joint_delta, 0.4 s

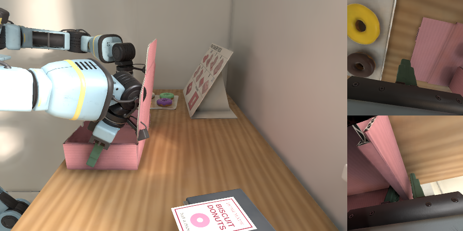R joints 109 21 -96 65 108 -98 47, 519 -146 33, -47 3 -88, -5 -100 0, 24. L joints 105 50 -86 93 83 -86 41, 539 294 47, 0 0 -100, -4 -100 0, 0. Torso joints 409. Base. Camera 714 -726 368, 2 94 -35, 100 -2 0

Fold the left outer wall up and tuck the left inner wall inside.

R500499499499497498490476 L466504494495477533498501 B500500500
